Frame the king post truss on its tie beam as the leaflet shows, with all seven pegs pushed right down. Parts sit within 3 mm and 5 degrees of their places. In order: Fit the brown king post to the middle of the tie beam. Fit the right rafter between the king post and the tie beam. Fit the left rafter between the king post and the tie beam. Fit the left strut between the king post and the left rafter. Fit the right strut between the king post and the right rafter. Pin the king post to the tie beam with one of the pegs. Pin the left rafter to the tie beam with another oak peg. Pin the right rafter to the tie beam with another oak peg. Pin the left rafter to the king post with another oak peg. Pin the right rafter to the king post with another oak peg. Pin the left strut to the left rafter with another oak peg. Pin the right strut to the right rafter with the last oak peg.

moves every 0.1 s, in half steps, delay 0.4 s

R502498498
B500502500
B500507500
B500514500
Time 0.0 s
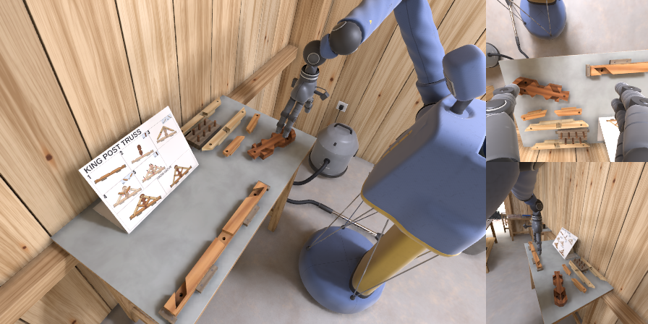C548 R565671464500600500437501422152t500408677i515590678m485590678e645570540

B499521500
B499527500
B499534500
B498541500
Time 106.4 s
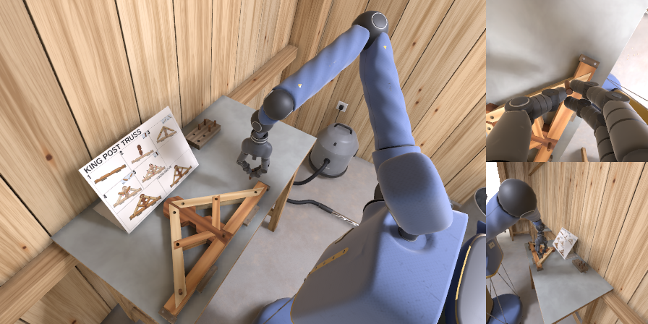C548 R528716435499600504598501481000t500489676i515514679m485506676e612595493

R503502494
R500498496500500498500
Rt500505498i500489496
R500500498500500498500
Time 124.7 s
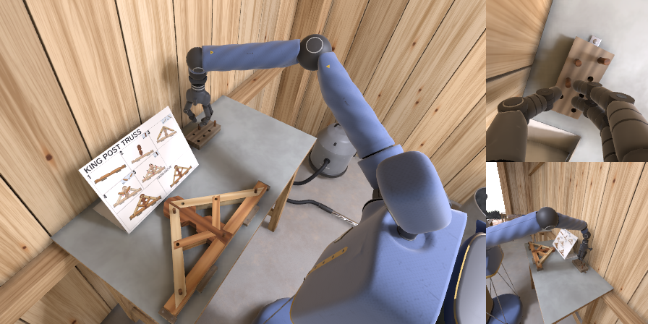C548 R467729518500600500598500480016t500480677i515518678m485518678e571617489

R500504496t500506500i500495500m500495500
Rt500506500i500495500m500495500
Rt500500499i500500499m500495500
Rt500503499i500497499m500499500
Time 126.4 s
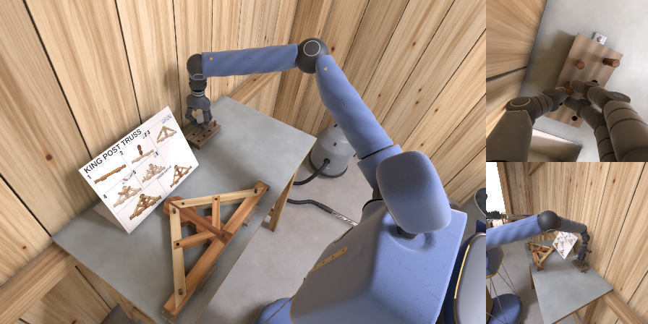C548 R467736518500600500598500480000t500490676i515514679m485506676e571621490

R500478498
R500456496
R501432494
R507422471
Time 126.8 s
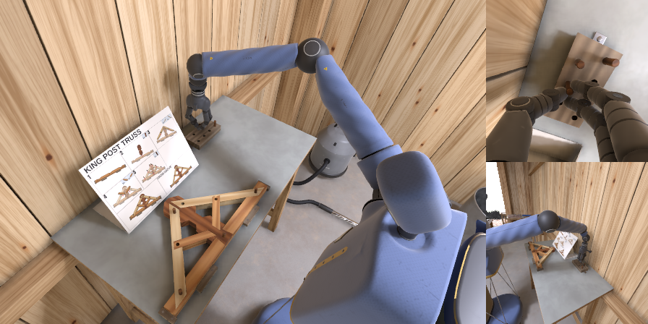C548 R467736518500600500598500480000t500490676i515514679m485506676e571620490

R515428433e514454483
R522446402498500498500
R525468382498500496500
R526486374
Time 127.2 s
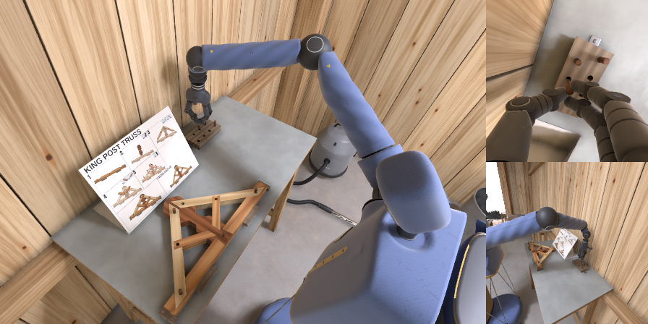C548 R467725518500600500598500480000t500490676i515514679m485506676e572616489

R522496372498500496500
R516498371
R511498368496500496500e483492486
R505496368e474492479
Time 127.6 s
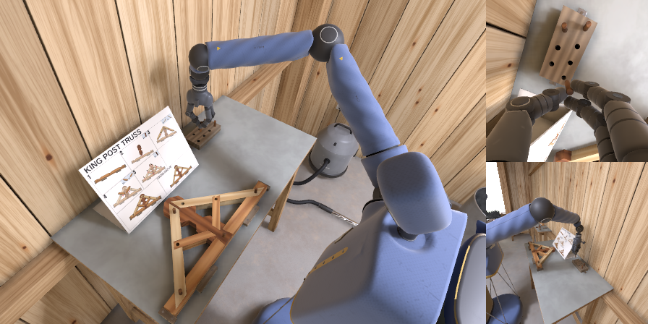C548 R472716496501600500598499481000t500490676i515514679m485506676e578606487

R497496367498500496500e464496476
R489498368e453502471
R480498372e448488455
R472498371496500498500e442474438
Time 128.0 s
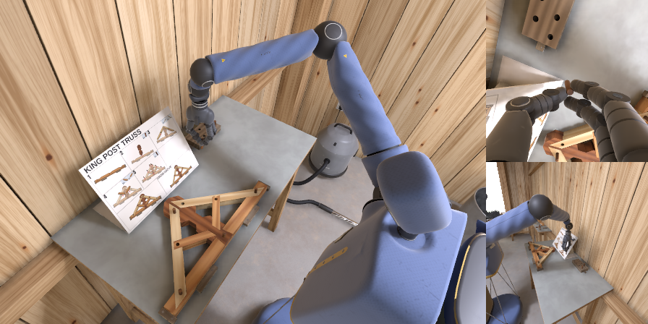C548 R475716469503600500598497480000t500490676i515514679m485506676e579603485

R466496374496500496500e436482436
R463496380e433498443
R466500392e440510454
R472502411498500500500t500506498i500489496e450512461
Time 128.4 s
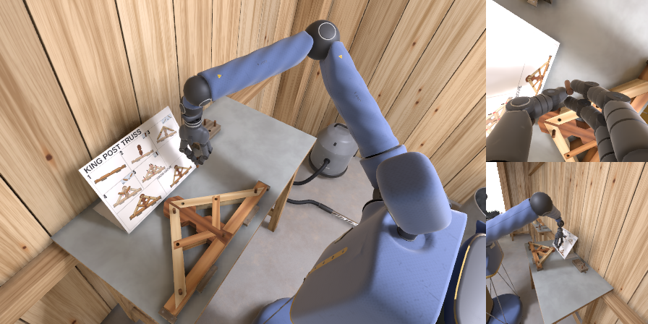C548 R472715442504600500598496481000t500490676i515514679m485506676e570600477

R479508430e457514468
R485510448498500500500
R491512467
R496510482
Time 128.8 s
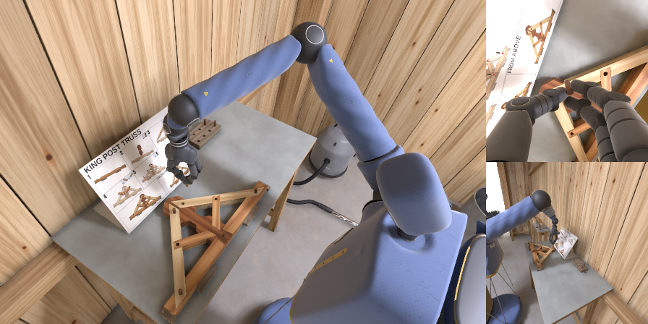C548 R465715418507600499598493481000t500490676i515514679m485506676e557597464

hold
hold
hold
R500516498502500500500
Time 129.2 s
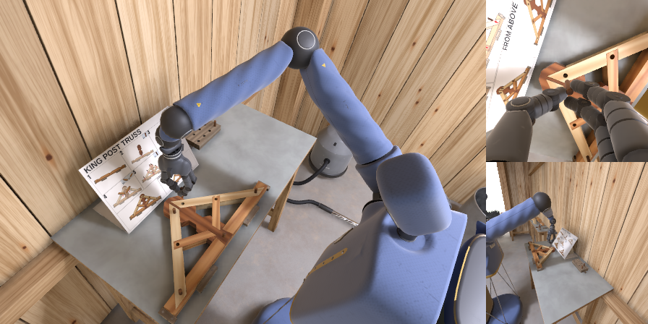C548 R462718409507600499598493480000t500489677i515514679m485506676e550599459

R500532500504500498500
R500538500
R500536500
R502528498
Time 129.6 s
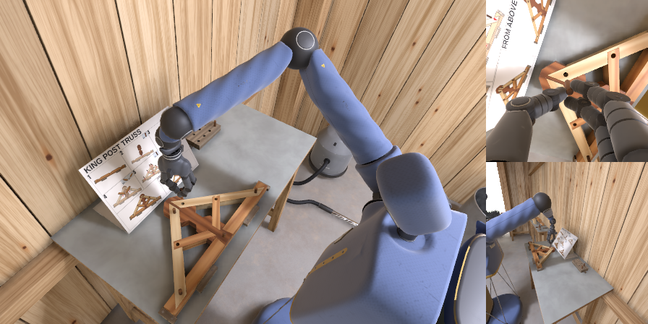C548 R462718408507600498598493481000t500489677i515514679m485506676e550600459

R502522498
R502524496
R500530496
R500530498
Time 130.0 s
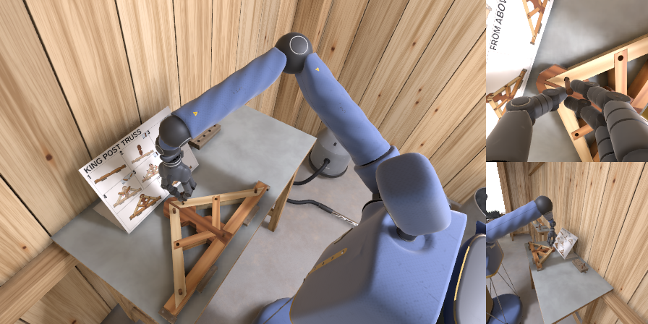C548 R462726409508600500598492480000t500489677i515514679m485506676e547604459

R500530498
R500524496e490514499
R500516496
hold
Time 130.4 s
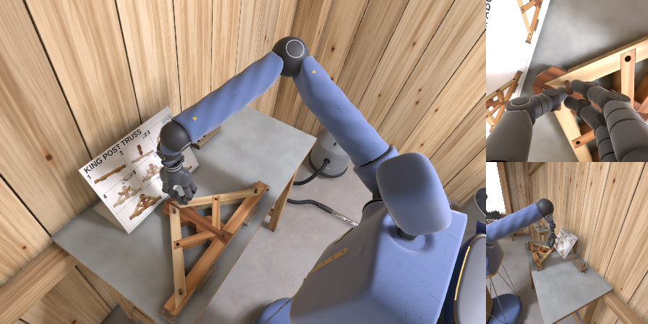C548 R462733409508600500598492480000t500489677i515514679m485506676e545608460

hold
hold
hold
hold
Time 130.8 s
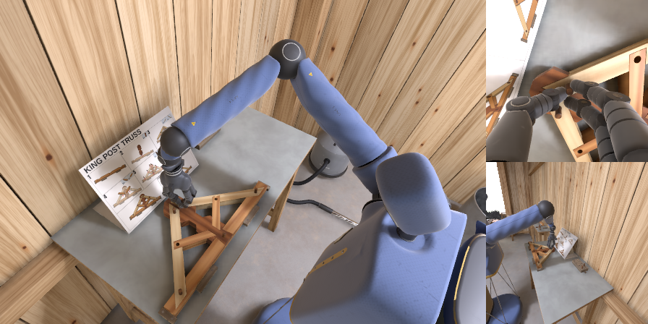C548 R462738409508600500598493480000t500490677i515514679m485506676e544610460

R500500498
hold
hold
Rt500504498i500491497
Rt500501499i500497499
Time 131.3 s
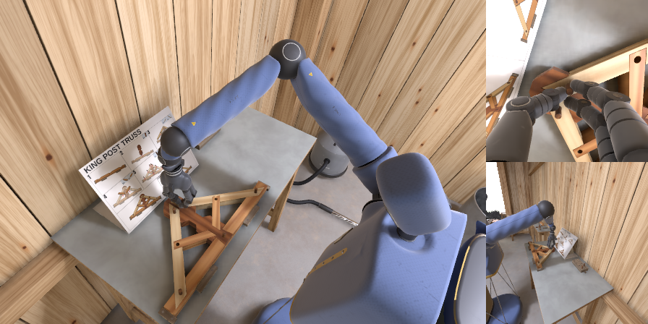C548 R462738409508600500598493480000t500489677i515514679m485506676e544610460

Rt500499500i500501500m500501500
Rt500498500i500502500m500503500
Rt500497500i500503500m500504500
Rt500496500i500504500m500505500
